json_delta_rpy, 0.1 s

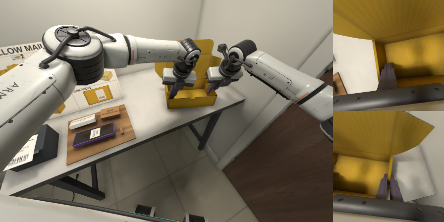R 676 -133 795, 39 11 -91, 26 -97 0, 9. L 610 57 782, 19 21 -96, 23 -96 -17, 0. Base. Head 9 49. Camera 147 12 1208, 65 10 -75, 15 -99 0

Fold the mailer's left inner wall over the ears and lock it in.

{"right": {"grip": 0.00}}
